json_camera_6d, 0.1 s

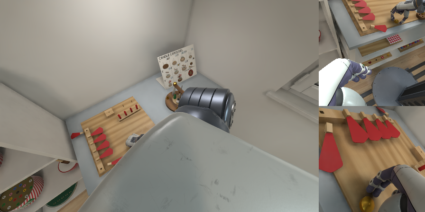R -166 271 708, 0 58 82, -92 -31 22, 40, tips 15 19 125, 23 74 125, 6 75 125, -10 40 66, -21 39 60. L -262 542 249, 68 42 61, 41 47 -78, 96, tips 15 12 123, 21 -106 124, 4 -106 125, -13 -107 122, -28 -104 102. Base. Head -58 55. Camera 1522, 0 -57 -82
{"right": {"position": [-0.166, 0.271, 0.708], "rotation": [-0.380, 0.754, -0.536, -0.925, -0.312, 0.218], "gripper": 0.040, "thumb": [0.015, 0.019, 0.125], "index": [0.023, 0.074, 0.125], "middle": [0.006, 0.075, 0.125], "ring": [-0.010, 0.040, 0.066], "little": [-0.021, 0.039, 0.060]}, "left": {"position": [-0.262, 0.542, 0.249], "rotation": [0.611, -0.778, -0.148, 0.410, 0.471, -0.781], "gripper": 0.096, "thumb": [0.015, 0.012, 0.123], "index": [0.021, -0.106, 0.124], "middle": [0.004, -0.106, 0.125], "ring": [-0.013, -0.107, 0.122], "little": [-0.028, -0.104, 0.102]}, "base": [0.000, 0.000, 0.000], "head": [-1.013, 0.958]}

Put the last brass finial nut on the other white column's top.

{"right": {"position": [-0.166, 0.271, 0.708], "rotation": [-0.381, 0.754, -0.536, -0.925, -0.312, 0.218], "gripper": 0.034, "thumb": [0.015, 0.025, 0.125], "index": [0.023, 0.070, 0.125], "middle": [0.006, 0.070, 0.125], "ring": [-0.010, 0.040, 0.066], "little": [-0.021, 0.039, 0.060]}, "left": {"position": [-0.262, 0.542, 0.249], "rotation": [0.611, -0.778, -0.148, 0.410, 0.471, -0.781], "gripper": 0.096, "thumb": [0.015, 0.012, 0.123], "index": [0.021, -0.106, 0.124], "middle": [0.004, -0.106, 0.125], "ring": [-0.013, -0.107, 0.122], "little": [-0.028, -0.104, 0.102]}, "base": [0.000, 0.000, 0.000], "head": [-1.011, 0.958]}
